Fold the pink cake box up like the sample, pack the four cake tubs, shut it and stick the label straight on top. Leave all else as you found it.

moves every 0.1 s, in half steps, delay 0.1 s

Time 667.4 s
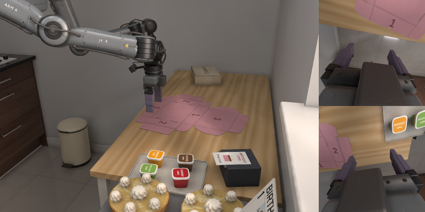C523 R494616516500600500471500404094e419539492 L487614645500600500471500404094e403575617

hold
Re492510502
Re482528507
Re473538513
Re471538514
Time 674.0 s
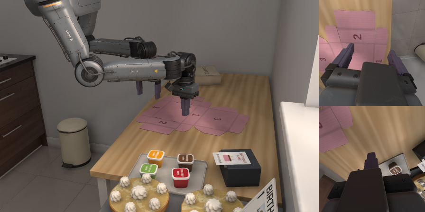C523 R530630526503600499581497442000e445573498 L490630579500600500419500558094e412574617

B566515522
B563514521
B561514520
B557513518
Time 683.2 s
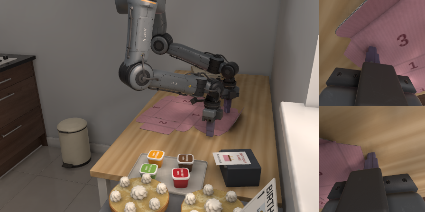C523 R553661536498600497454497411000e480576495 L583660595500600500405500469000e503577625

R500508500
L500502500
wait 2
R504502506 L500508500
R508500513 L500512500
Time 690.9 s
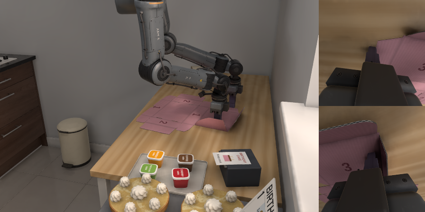C523 R565662559500600500454500411000e496577509 L594662615502600503454504411000e509577622

hold
hold
L493500489
L493494489
L492484487
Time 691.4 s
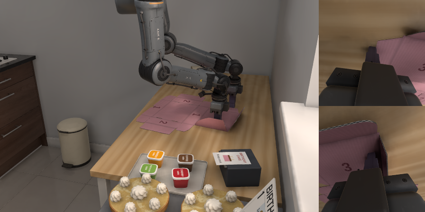C523 R565662559500600499454499411000e496577509 L594662615502600504454504411000e509577623

L489478483
L488474481
L490476481497502501500
L506498508501500498500
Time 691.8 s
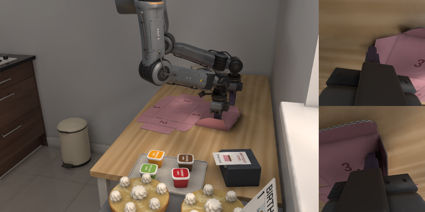C523 R565662559500600500454500411000e496577509 L593657613502600503454504411000e506577623

L518524534503500499500
L513532528
L505524510
L496512494
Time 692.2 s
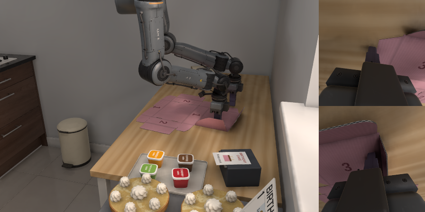C523 R565662559500600500454500411000e496577509 L595660616502600504454505412000e509577624

L491500484
L490480481
L488466481
L484464473
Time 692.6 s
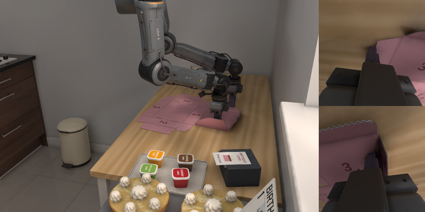C523 R565662559500600500454500411000e496577509 L594660615503600505454505411000e508577624

L480468465495502502500
L477478458492502504500
L474490453492502504500
L471500449492502504500
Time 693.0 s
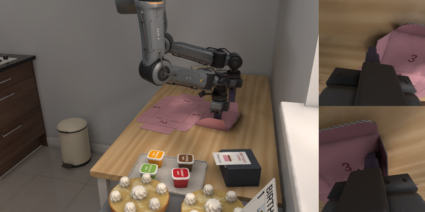C523 R565662559500600499454499411000e496577509 L592652610502600504454504411000e504577624

R500514500 L473502456494500504500
L479506463
L482514466
L483524471
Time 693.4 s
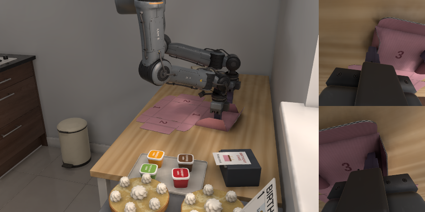C523 R565662559500600500454500411000e496577509 L587652600500600500454500411000e501578620

L485532476
L490538486
L494538494
L499524497
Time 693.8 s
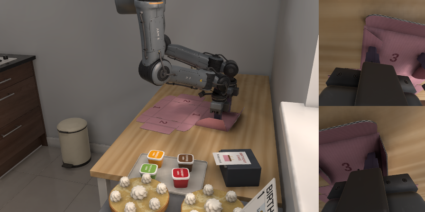C523 R565662559500600500454500411000e496577509 L584659595500600500453500411000e501578619

L501506503
L506480513
L512450526
L522444540
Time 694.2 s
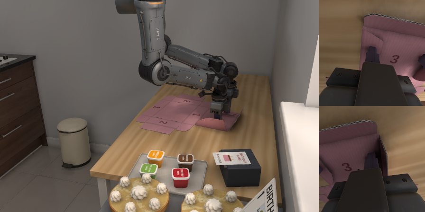C523 R565662559500600500454500411000e496577509 L584659595500600500453500412000e501578619

L524458545
L521462542
R498508499 L518462534503502499500
R492476499500502500500 L520464535505508498500
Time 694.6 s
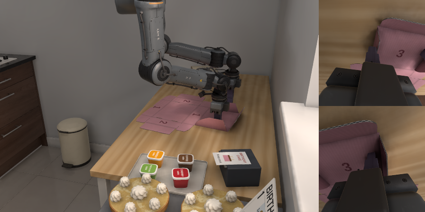C523 R565662559500600500454500411000e496577509 L588649604500600500453500411000e501578621

R481440500500508500500 L523468538503514499500
R467422503500514500500 L523472536500514500500
R453422502500518500500 L522476533501514498500
R446424502500520500500 L518478532503514499500
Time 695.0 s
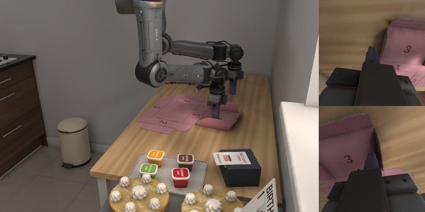C523 R561651559500600500449500414000e493578504 L593641612501600501446502416000e503578624

R449430501500518500500 L517480529503514499500
R470458502500512500500 L513486517
R489486500 L504496506500502500500
R497500501499500502500
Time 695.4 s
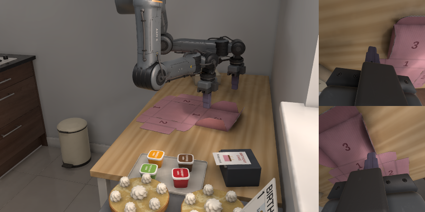C523 R552637559501600500439501421000e492578494 L597637617502600503439504421000e505577625

hold
R500500500
hold
hold
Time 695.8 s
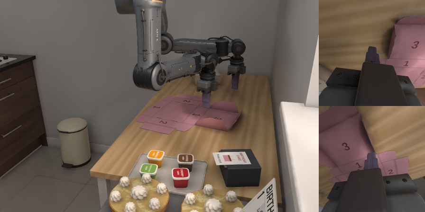C523 R552637560500600500439500421000e492578494 L597637618502600502439503421000e506577625

L500502500
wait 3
B496501505
B487505519
B475509537
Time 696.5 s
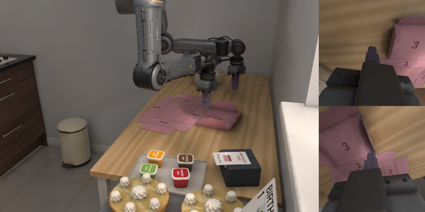C523 R551637560500600500439500421000e492578494 L596637618502600502439503421000e505577625

B467511548
B467511549
B473509540
B485505522
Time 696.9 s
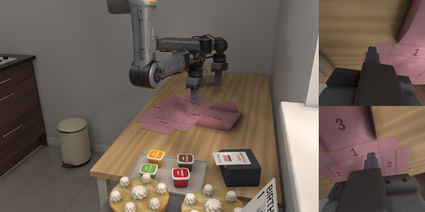C523 R538637573500600500450500413000e488578500 L575637636502600503450503413000e484577631

hold
hold
hold
hold
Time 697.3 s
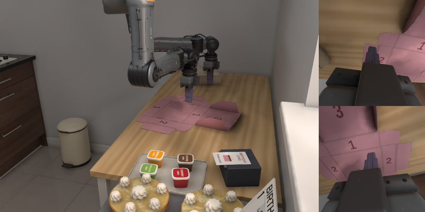C523 R534637576500600500453500412000e487578501 L569637641502600503453503412000e477577632

hold
hold
R503536499 L497536501
R503570499500498500500 L496574502500498500500
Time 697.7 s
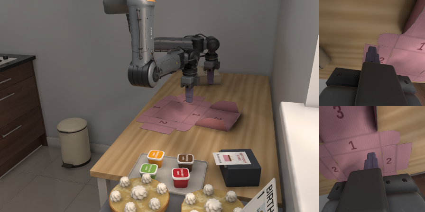C523 R534637576500600500453500412000e487578501 L569637641502600503453503412000e478577632

R498584499 L494588503
R500580500 L497582501
R500566500 L500568500
R500548500 L500550500
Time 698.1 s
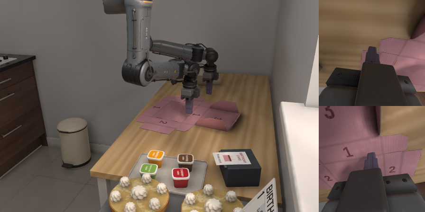C523 R534654576500600500454500411000e481578508 L568655641501600503454503411000e480577633

R500530500 L500530500
R498516499 L501516498
R500508500 L503508499
hold
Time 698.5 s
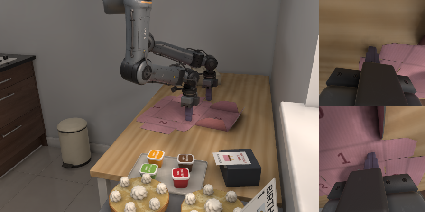C523 R534662576500600500454500411000e480577512 L568662641501600503454503411000e482576633

hold
R500508500 L496504491
R500512500 L494502483
R501514498 L491502479
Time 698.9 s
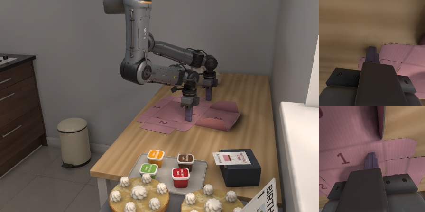C523 R534662576500600500454500411000e479577512 L567662640502600503454503411000e482576633

L491502483
L492502486
L492504486
hold
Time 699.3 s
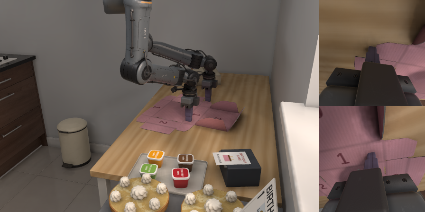C523 R534662576500600500454500411000e479577512 L566662638502600504454504411000e480577632

hold
L493498489
L493492489
L492478486
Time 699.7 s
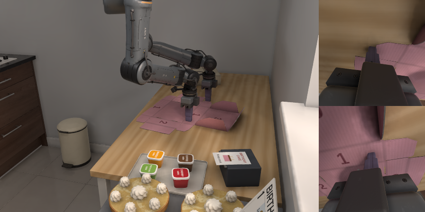C523 R534662576500600499454499411000e480577512 L566661638502600504454505411000e479577632

L490468481
L486460476
L486466476
L500506500499500502500
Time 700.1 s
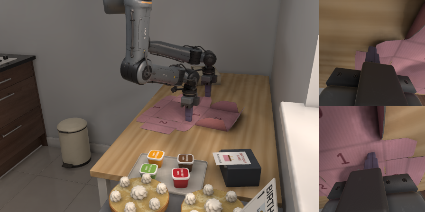C523 R534662576500600499454499411000e480577512 L565653636503600504454505411000e476577632

L513548526500500500500
L511550525500500500500
L504530509
L498512492
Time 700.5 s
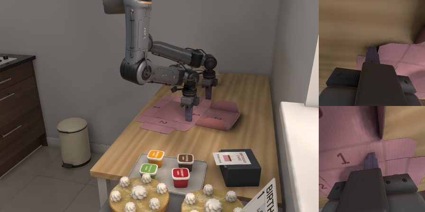C523 R534662576500600500454500411000e479577512 L567661639502600505454505411000e480577633

L491498483
L489472482
L489448480
L483442470
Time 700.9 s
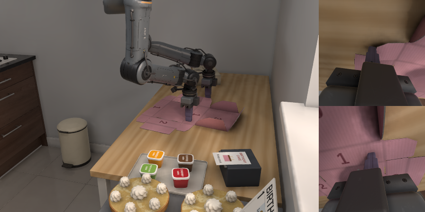C523 R534662576500600500454500411000e479577512 L566657637503600505454506411000e478577633

L479448460
L476460454496500502500
L474474449494500503500
L470486444494500503500
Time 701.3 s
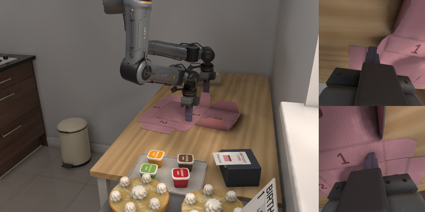C523 R534662576500600500454500411000e479577512 L561647628502600503454504411000e471578632

L469494441494500503500
L472512448
L479528456
L482538467
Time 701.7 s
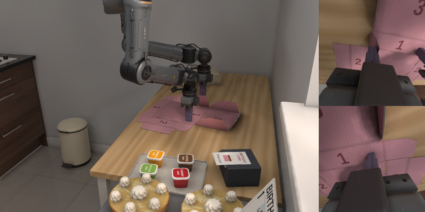C523 R534662576500600500454500411000e479577512 L555648616500600500454500411000e467578629

L486544476
L492546486
L498544495
L500526500
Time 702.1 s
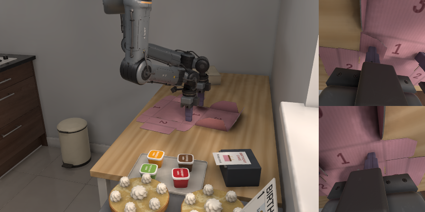C523 R534662576500600500454500411000e479577512 L552658611500600500454500411000e467578628

L501502503
L508472514
L514446528
L521440544
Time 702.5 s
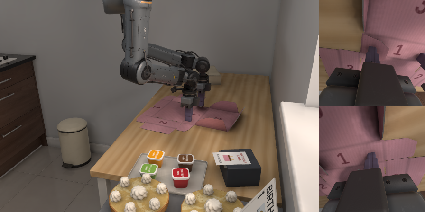C523 R534662576500600500454500411000e479577512 L553656613500600500454500411000e467578628

L526446551
L524442546503500499500
L513442526
L486470476
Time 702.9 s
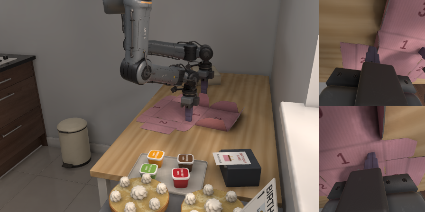C523 R534662576500600500454500411000e479577512 L558643622501600501454501411000e468578629

R499508497 L467498433499500502500
R494484487 L471508442
R487460470 L490502476
R477464448499498502500 L498502495
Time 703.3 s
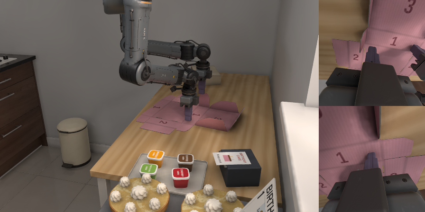C523 R533659574500600500454500411000e479578510 L553641613500600501454500411000e465578630

R464486426 L499502497
R456500415497500501500
R458502416 L498504499
R464502429497500501500 L500520500
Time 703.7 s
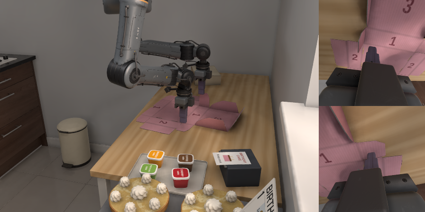C523 R525656558499600499455498411000e470575497 L553641612500600500454500411000e465578630

R470504444 L499538497
R481508460497500501500 L499560497
R489514475 L499574497
R496522491 L499568497
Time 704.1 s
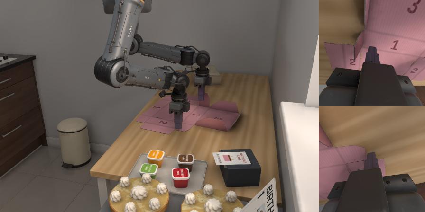C523 R520657547499600497455497411000e462571489 L553651611500600500454500411000e466578629

R498530496 L499552497
R498526499 L500532500
R500516500 L500518500
hold
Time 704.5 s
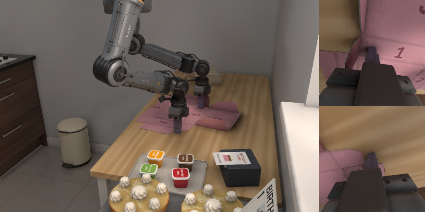C523 R519662546499600497455497411000e460571491 L553661611500600500454500411000e468578628

L500502500
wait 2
R507502508 L500508500
R510500515 L500512500
R511500520 L500514500
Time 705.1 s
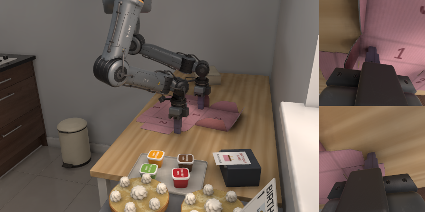C523 R520662547499600497455497411000e460572491 L553662611500600500454500411000e469578628

R508500514
R506500513
R506498510
R506498510
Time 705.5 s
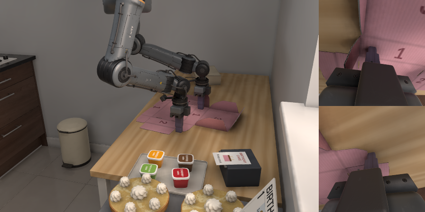C523 R521662549498600496455496411000e463573493 L553662611500600500454500411000e469578628

hold
hold
R506494510
R507486513
R508472514
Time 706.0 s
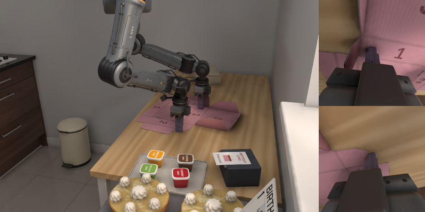C523 R521662549498600496454495411000e464573493 L553662611500600501454500411000e469578628

R509462517
R511456522
R511460520
R499504497503500499500
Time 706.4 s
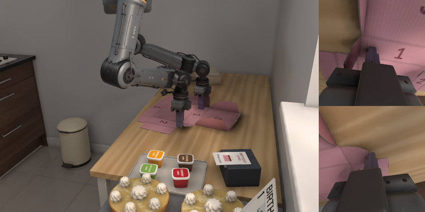C523 R522655551498600495454495411000e467573490 L553662611500600501454501411000e469578628

R486548472500500500500
R485552473
R493530489
R502512505
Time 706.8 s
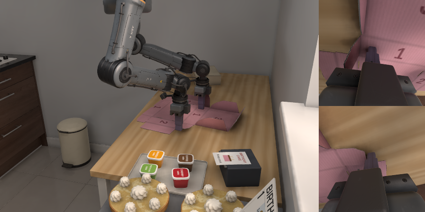C523 R520660548498600495455495411000e463573492 L553662611500600501454501411000e469578628

R508498514
R511470518
R511446518
R516440528500500500500
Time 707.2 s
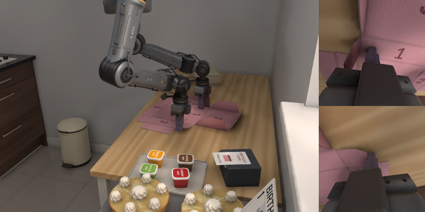C523 R521659550498600495454495411000e465573492 L553662611500600501454501411000e469578628

R519446536
R523460545504500498500
R527474550506500497500
R528486555505500498500
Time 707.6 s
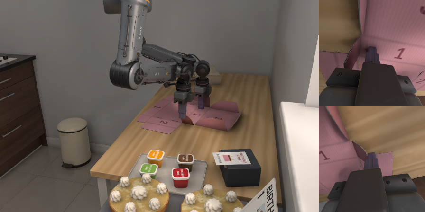C523 R525648558498600496454496411000e474575491 L553662611500600501454501411000e469578628

R529494558505500498500
R526510551
R520526541
R516538532
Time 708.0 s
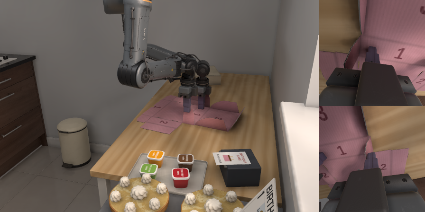C523 R532647570500600500454500411000e479577501 L553662611500600501454501411000e469578628

R512544523
R506548513
R500544504
R498528499
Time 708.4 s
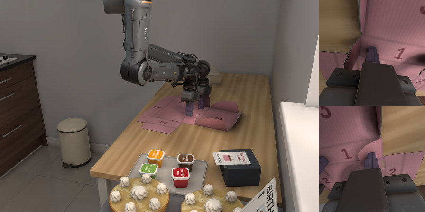C523 R535656576500600500454500411000e480577511 L553662611500600501454501411000e469578628

R498504495
R493470484
R485446471
R477442455
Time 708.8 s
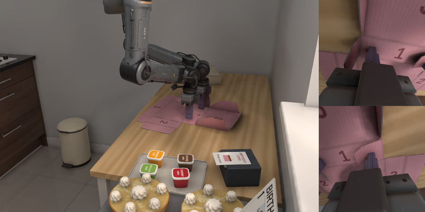C523 R534657575500600500454500411000e479577510 L553662611500600501454501411000e469578628

R474446449
R476444454497500501500
R483442465
R490462481497500501500
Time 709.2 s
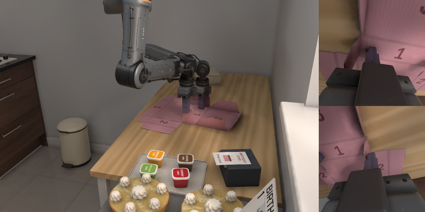C523 R529644566500600500454500411000e478576496 L553662611500600501454501411000e469578628

R495488493
hold
hold
hold
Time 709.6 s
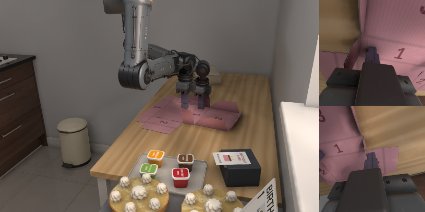C523 R528639564500600499454499411000e480576491 L553662611500600501454501411000e469578628

R499500497
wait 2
R502500505500484500540 L494506499
R506500515500468500540 L492496498
R507500520500464500540 L492488498
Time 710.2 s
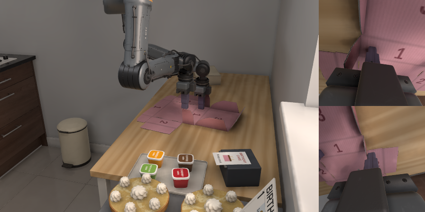C523 R528639564500600499458499409000e480576491 L553662611500600501454501411000e469578628

R506500522500464500540 L497480501498502499500
R509500521500462500540 L499478502
R507500520502464501540 L494482503500504500500
R505500516502470501540 L483486506502512501500
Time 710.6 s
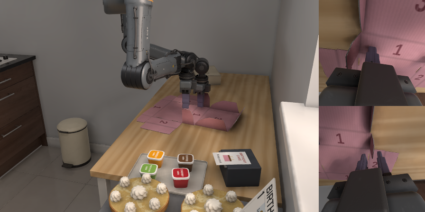C523 R530639568500600498486498401036e482577494 L552658611501600500453500412000e467578628

R502500513500476500540 L472490509500520500500
R501502510500482500529 L460496514499528502500
R502502508500488500500 L451500518499534502500
R502500508500488500500 L448502519499536502500
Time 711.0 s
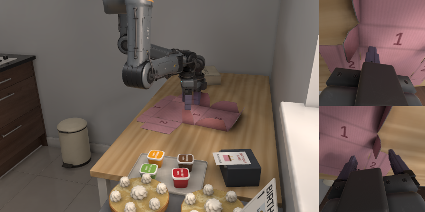C523 R531639571500600499505499400094e483577497 L546656613500600500441500419000e460578631

R502500508500488500500 L446502518500536500500
R503500506500488500500 L446502518500536500500
R503500506500488500500 L446502518499536502500
R502500505500488500500 L449500517499536502500e456488509
